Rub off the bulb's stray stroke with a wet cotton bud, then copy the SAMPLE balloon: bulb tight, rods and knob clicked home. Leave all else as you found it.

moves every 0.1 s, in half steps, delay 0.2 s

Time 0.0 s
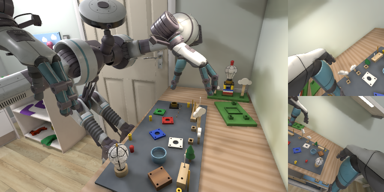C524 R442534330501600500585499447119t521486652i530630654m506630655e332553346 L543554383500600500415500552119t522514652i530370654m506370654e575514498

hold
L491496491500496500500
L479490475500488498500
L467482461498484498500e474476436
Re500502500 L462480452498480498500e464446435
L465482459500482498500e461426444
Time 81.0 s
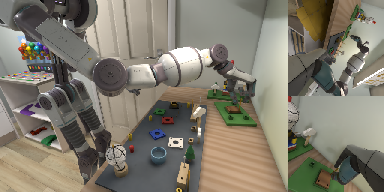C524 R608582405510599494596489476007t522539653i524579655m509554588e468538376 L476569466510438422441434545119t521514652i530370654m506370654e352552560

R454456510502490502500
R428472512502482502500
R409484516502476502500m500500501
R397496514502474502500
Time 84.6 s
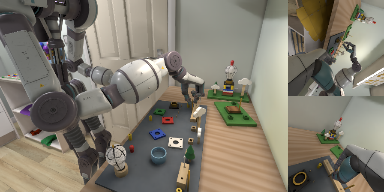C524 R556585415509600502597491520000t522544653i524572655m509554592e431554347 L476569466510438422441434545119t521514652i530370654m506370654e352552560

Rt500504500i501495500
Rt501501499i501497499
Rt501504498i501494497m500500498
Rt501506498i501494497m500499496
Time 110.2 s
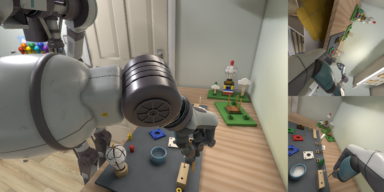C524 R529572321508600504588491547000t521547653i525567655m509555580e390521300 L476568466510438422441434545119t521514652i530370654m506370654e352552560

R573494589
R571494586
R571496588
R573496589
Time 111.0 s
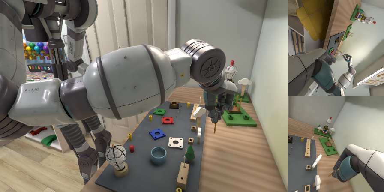C524 R560571357507600504587491549000t521547653i525567655m509556578e423532316 L476569466510438422441434546119t521514652i530370654m506370654e352553560

R571496588
R571494588
R571496588
R571494588500498498500
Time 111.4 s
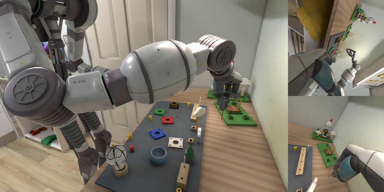C524 R575570376507600504586492550000t521547653i525567655m509556578e440533328 L476568466510438422441434546119t521514652i530370654m506370654e352553560

R571496588
R571498588
R566502580
R554512564
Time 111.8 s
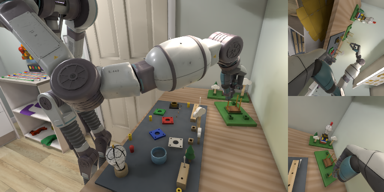C524 R589569394507600505586492551000t521547653i525567655m509556578e455532343 L476569466510438422441434546119t521514652i530370654m506370654e352553560

R535526541
R516532518
R502528502500500498500
R498516498
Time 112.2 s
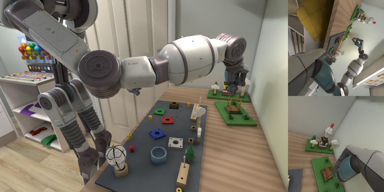C524 R600572406507600504586492551000t521547653i525567655m509556578e466529356 L476569466510438422441434546119t521514652i530370654m506370654e352553560

hold
hold
hold
hold
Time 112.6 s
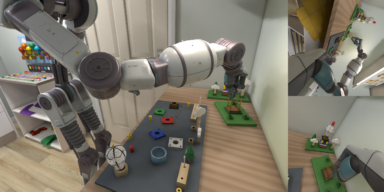C524 R599575406507600504586491551000t521547653i525567655m509556578e466530358 L476568466510438422441434545119t521514652i530370654m506370654e352553560

hold
hold
hold
R500504498
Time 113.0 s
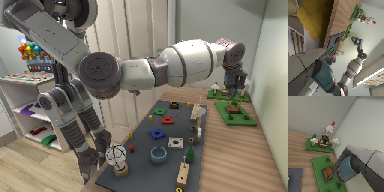C524 R599575406508600504586491551000t521547653i525567655m509556578e466531357 L476569466510438422441434545119t521514652i530370654m506370654e352552560

R500510498
R501512496500500498500
R500510498
R500508498
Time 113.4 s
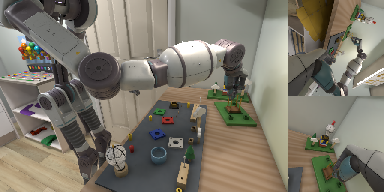C524 R599577406508600504585491551000t521547653i525567655m509556578e466531358 L476569466510438422441434545119t521514652i530370654m506370654e352552560

R500508500
R500508500
R500506500
R500504500
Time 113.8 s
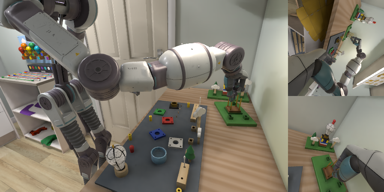C524 R600578406508600504585490551000t521547653i525567655m509556578e465532358 L476569466510438422441434545119t521514652i530370654m506370654e352552560

R500504498
R500504500
R500506500
R500510500
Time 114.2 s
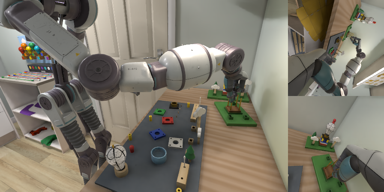C524 R600579405508600504585491551000t521547653i525567655m509556578e465532358 L476569466510438422441434545119t521514652i530370654m506370654e352552560

R500512500e500496498
hold
hold
hold
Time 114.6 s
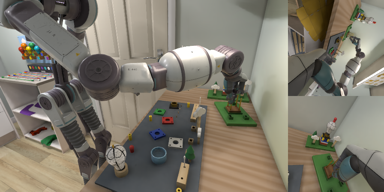C524 R600581406508600504585491551000t521547653i525567655m509556578e465532358 L476569466510438422441434545119t521514652i530370654m506370654e352552560

hold
R500504500t502509497i501491497
R500510500t503510497i502489497
R500510500i502489496
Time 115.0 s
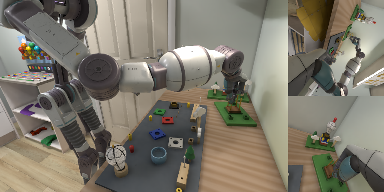C524 R600581406508600504585490551000t521547653i525567655m509556578e465531358 L476569466510438422441434545119t521514652i530370654m506370654e352552560

Rt502510497
hold
hold
R500502500t502508498i501492498
